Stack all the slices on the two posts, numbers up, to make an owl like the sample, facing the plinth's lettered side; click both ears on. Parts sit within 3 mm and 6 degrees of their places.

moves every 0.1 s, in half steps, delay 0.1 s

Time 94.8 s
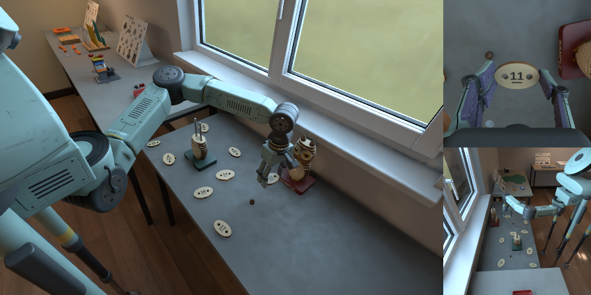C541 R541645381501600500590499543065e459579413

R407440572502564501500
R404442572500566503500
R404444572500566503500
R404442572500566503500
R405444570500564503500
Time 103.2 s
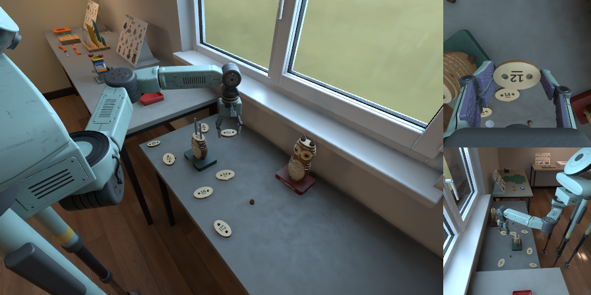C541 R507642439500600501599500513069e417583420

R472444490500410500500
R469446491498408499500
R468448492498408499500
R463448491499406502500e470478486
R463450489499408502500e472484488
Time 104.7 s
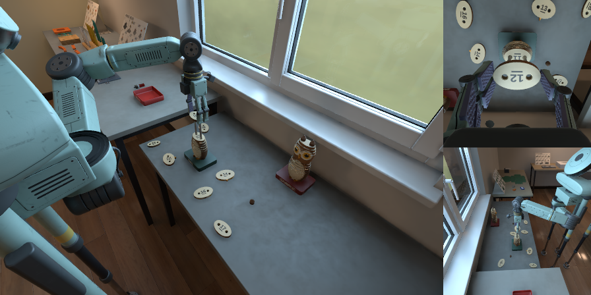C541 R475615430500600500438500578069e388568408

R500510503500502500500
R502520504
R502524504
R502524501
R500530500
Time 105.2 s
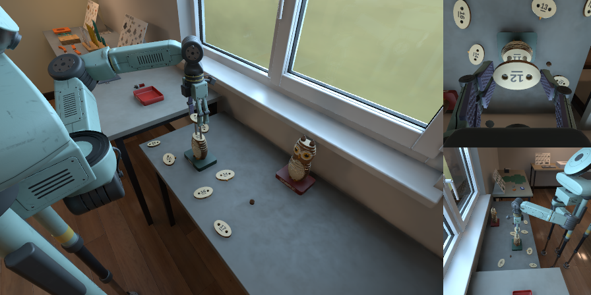C541 R475619430500600500438500579069e388570408

R500540500
R500558500
R500572500
R500564500
R500546500501500498510
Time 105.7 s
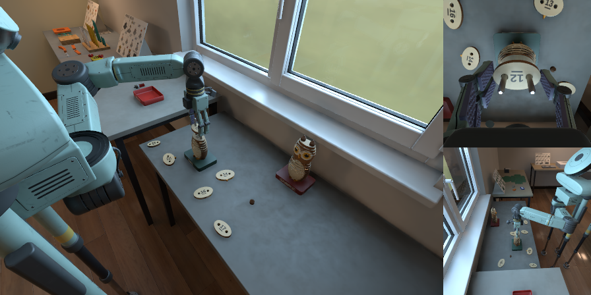C541 R475630430500600500438500579069e387576410

R500524500
hold
hold
hold
hold
R500470500500500500511
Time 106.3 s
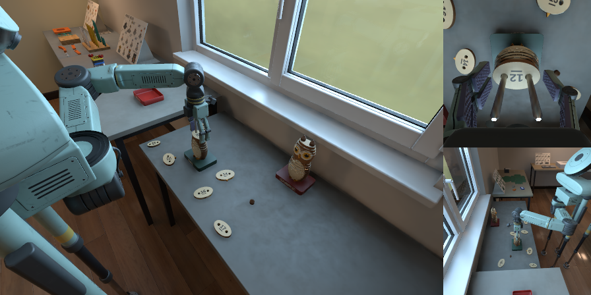C541 R475639430500600500438500579080e387579411

R500434500
R498404499
R496390499
R470394499499502502500
R443422498499504502500
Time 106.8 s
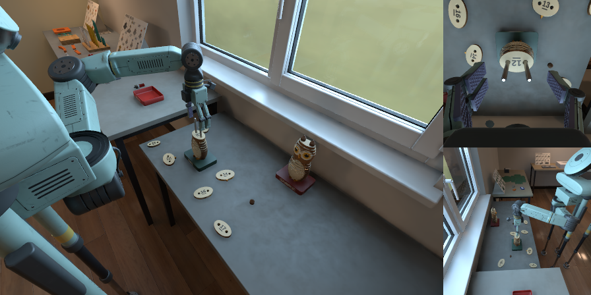C541 R475620430500600500438500579091e388570408

R421488496500508500500
R413552494500514500500
R420592495499516502500
R434606496499518502500
R444612496499518502500
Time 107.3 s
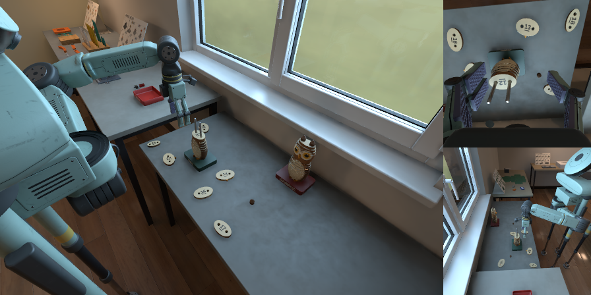C541 R455621429500600500446500584091e371575399

R451612497500516500500
R454612497500516500500
R461604497500514500500
R473586496500508500500e480554484
R484564498500504500500
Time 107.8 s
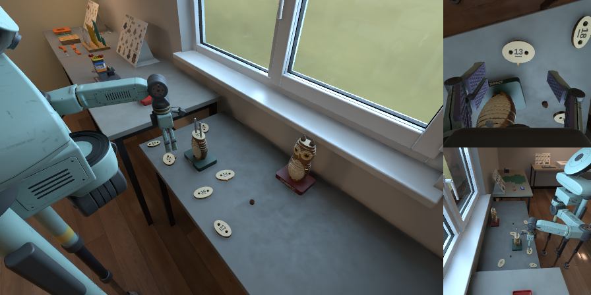C541 R442651428500600500460500592091e359592393

R493532499
hold
R500500500
hold
R500504500
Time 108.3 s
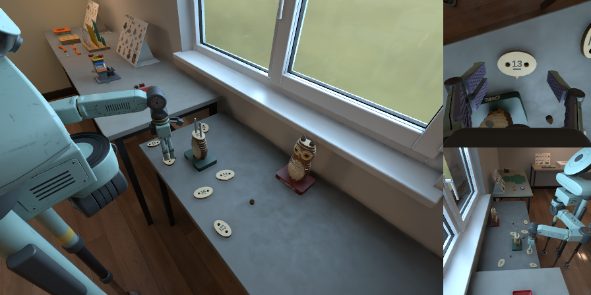C541 R440660428500600500461500592091e357598391

R500528500
R500552500500498500500
R500558500
R500544500500500500479
R500524500
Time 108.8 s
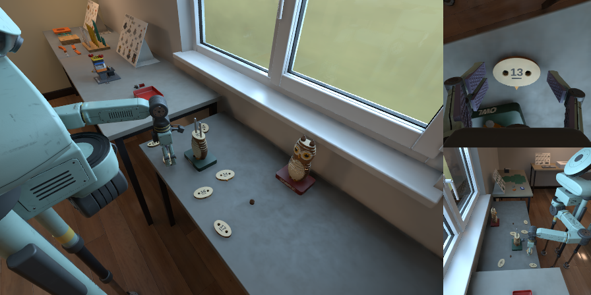C541 R440670428500600499461501592091e357602392

hold
hold
hold
hold
hold
R500500500500500500492
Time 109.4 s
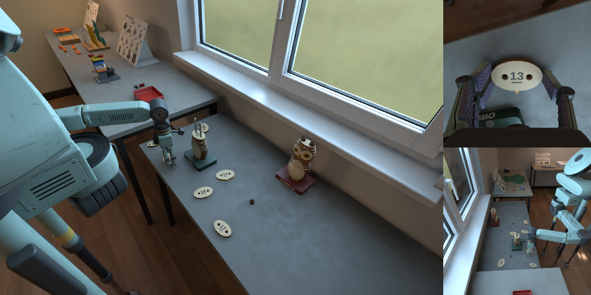C541 R440672428500600500461500592075e357603392

hold
hold
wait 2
R501468498500504500500
R503436500500516500500
R504420501500546500500
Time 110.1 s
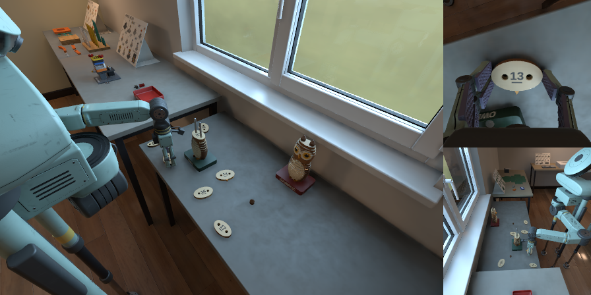C541 R440669428500600500462500593075e357602392

R507416501500574500500
R509418502500590500500
R510424500500594500500
R512428502500592500500e514488514
R513430503500592500500e518488517
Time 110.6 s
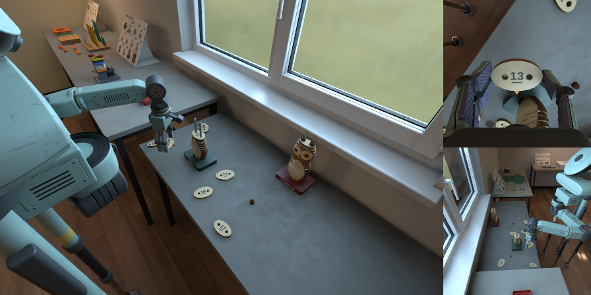C541 R442647428501600500527500596075e359592392

R514430501499594502500e517458511
R516432500499592502500e519446508
R520428503500592500500e522438505
R526430503500594500500e525452510
R533434503500594500500e530462517
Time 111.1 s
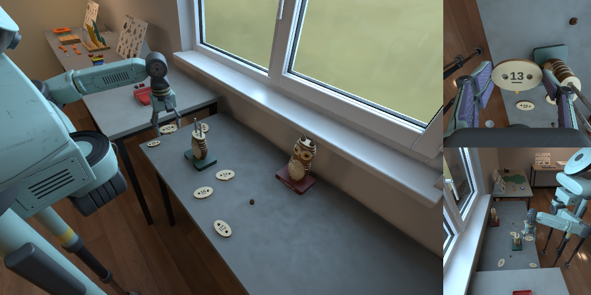C541 R446628428500600500591500542075e363582395

R540444504500592500500e536462519
R553454504500594500500e548476530
R563466504500594500500e558498543
R572484506500590500500e561514549
R577498505501584498500
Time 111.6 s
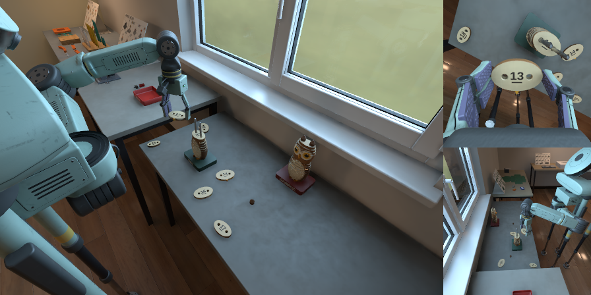C541 R459614429500600500590500457075e375575403

R573510505501558498500
R559516503500528500500
R532512502500510500500
R510504500
R500500500501500498500
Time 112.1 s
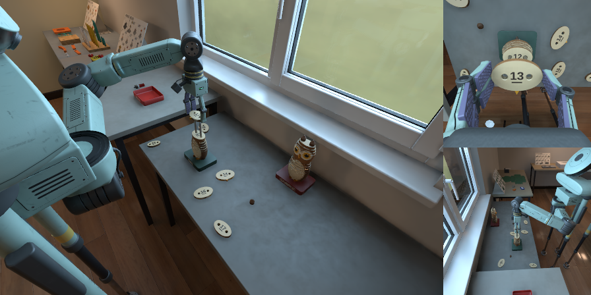C541 R475615430500600499562500421075e390578412

hold
R500502500
R498510499
R498518499
R498522499
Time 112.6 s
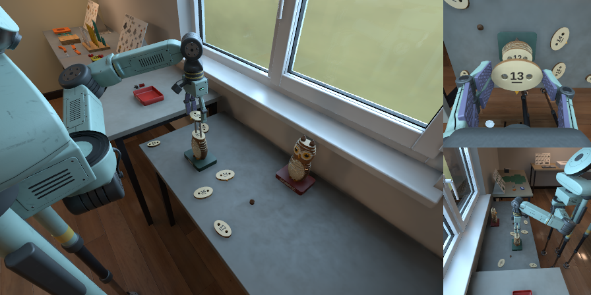C541 R475616430500600500562500421075e390578412

R501520498
R500524500
R500532500
R500550500
R500564500
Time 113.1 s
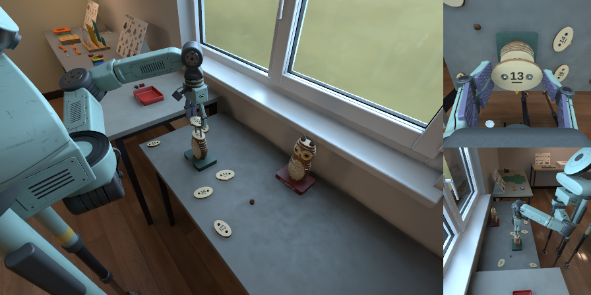C541 R475622430500600500562500421075e389582412

R500558500
R500546500500502500510
R500524500
hold
hold
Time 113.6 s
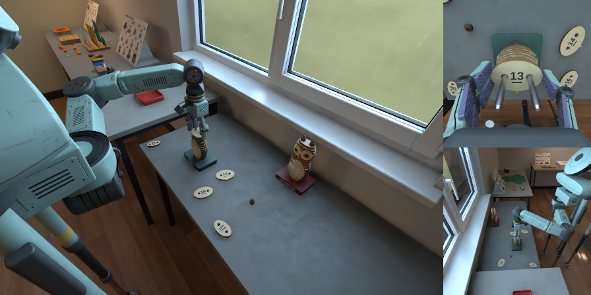C541 R475636430500600500561500421075e387589413

hold
hold
hold
hold
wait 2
R500468500500500500510
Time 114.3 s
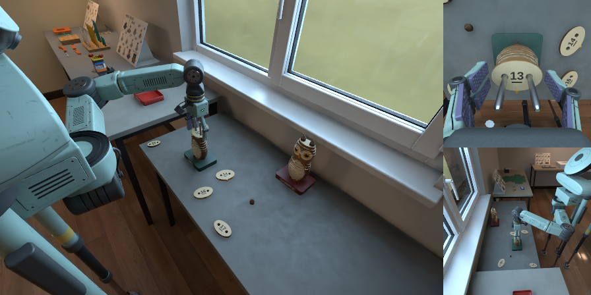C541 R475636430500600500561500421085e387589413

R500430500
R500398500
R507386495500498500500
R535408469500488500500
R567442441500474500500e559440503
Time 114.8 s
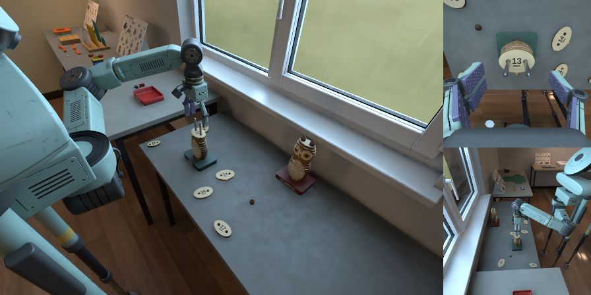C541 R476617430500600500562500421095e390579412

R585492425500456500500e565450506
R585534425500438500500
R569574440500430500500
R552604454498428499500
R536622470498426499500e530546524
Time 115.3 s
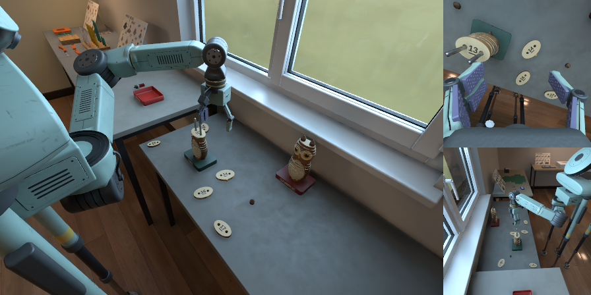C541 R495617412499600501590501456095e406568414

R525626479500428497500e523562526
R519626482500434497500e519556521
R517620485500442497500
R512596489500462497500
R506568492500482500500
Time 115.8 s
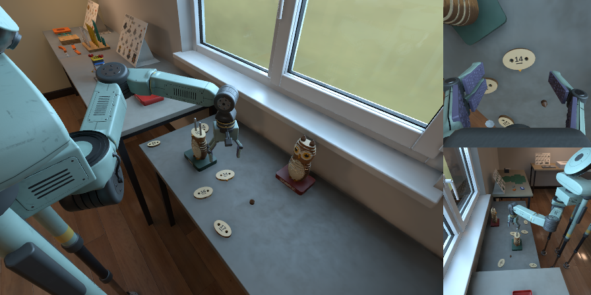C541 R503650406500600500598500518095e414580419

R501534498
R500510500
hold
R500500500
R500506500
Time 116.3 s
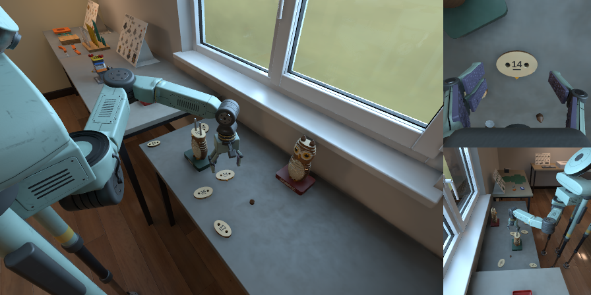C541 R503660405500600500597500526095e416584420

R500530500
R500552500
R500556500
R500546500501500498479
R500524500
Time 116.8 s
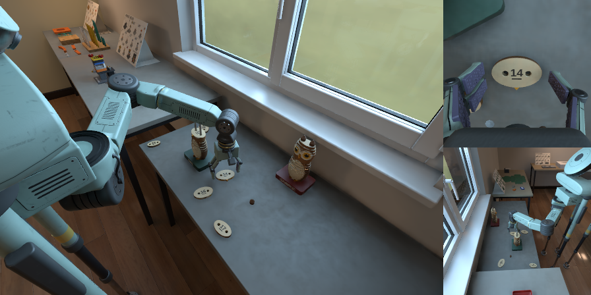C541 R504670405500600500597500526095e417588421

hold
hold
hold
R500500500
hold
R500500500498500499492
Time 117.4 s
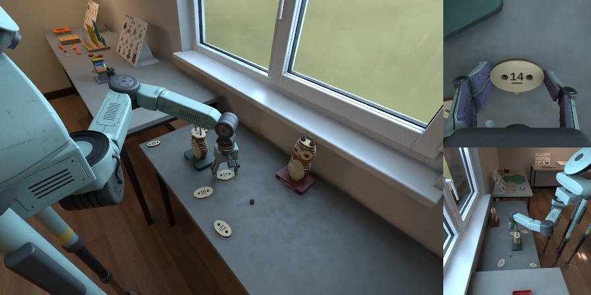C541 R503672405500600501597500526079e417590421

hold
R500500500500500500500
hold
hold
hold
R500472500500502500500
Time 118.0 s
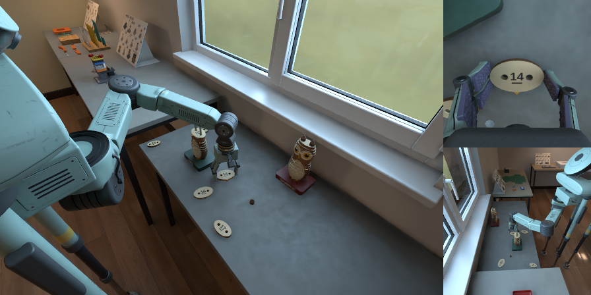C541 R503672405500600500597499526079e417590421

R499440502500506500500
R493406505499524502500
R490388510499544502500
R484376513500556500500
R482372516500562500500
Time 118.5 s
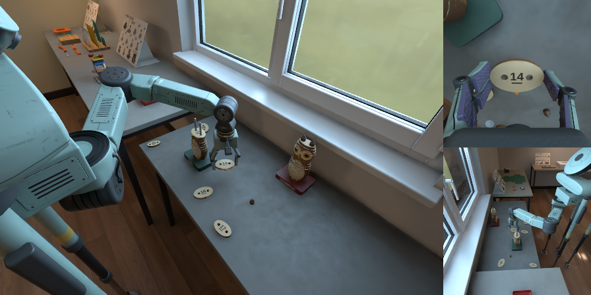C541 R503657406500600500599500514079e413581420

R478374521499566502500
R470378528500566503500
R455394541502564501500
R438410555500566500500
R424448570499562502500
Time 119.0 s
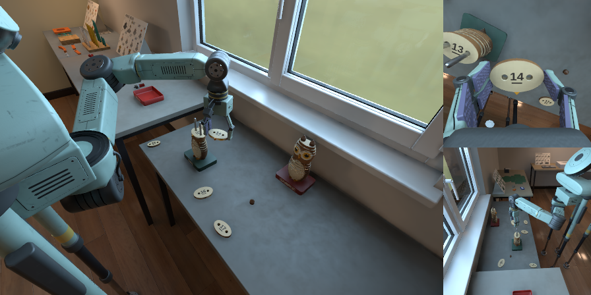C541 R495621413501600501587500451079e405573415

R416480576500552503500e438516484
R430506565500532503500e443498478
R449514544502516501500e458496482
R477512520e481502492
R494506508
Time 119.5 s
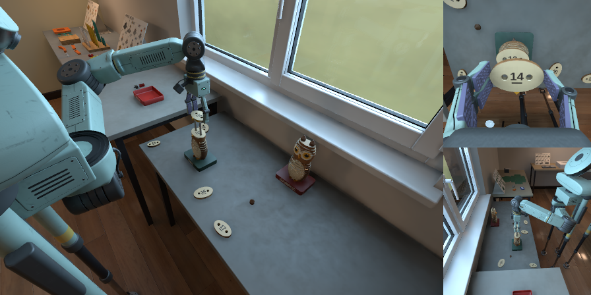C541 R476615429500600500562500422079e390575411

hold
hold
R498510499
R500520497
R498524499
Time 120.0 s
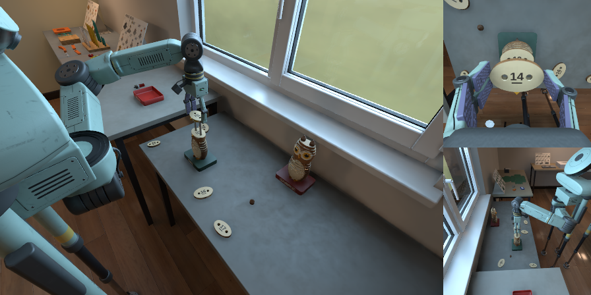C541 R475617430500600500562500421079e389575411

R500526500
R500540500
R500556500
R500560500
R501550498500500500510
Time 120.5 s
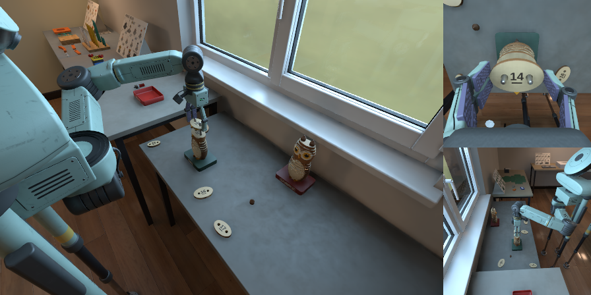C541 R475627430500600500562500421079e388581412

R500530500
hold
hold
hold
hold
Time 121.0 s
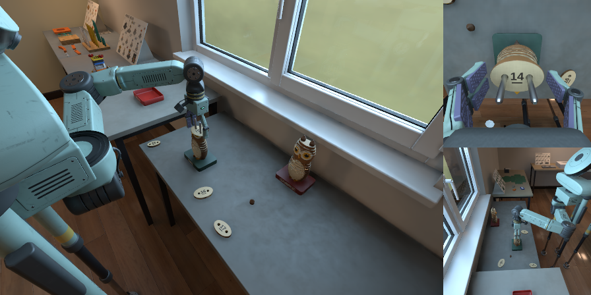C541 R475634430500600500562500421089e387584412

R500466500500500500507
R500428500
R499396504
R499390514500494500500
R500424551497472500500
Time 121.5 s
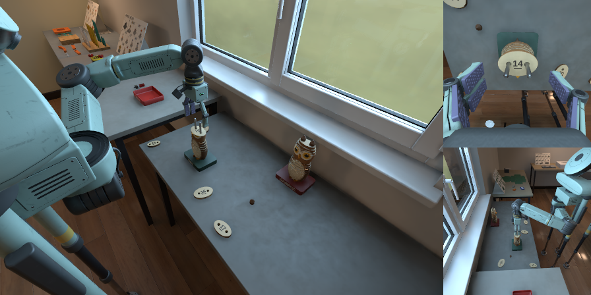C541 R475617431500600500562500422096e389578411

R500472584497446500500
R499516591499424502500e523484503
R500538574502412501500
R499548563503408500500
R498552560503408500500
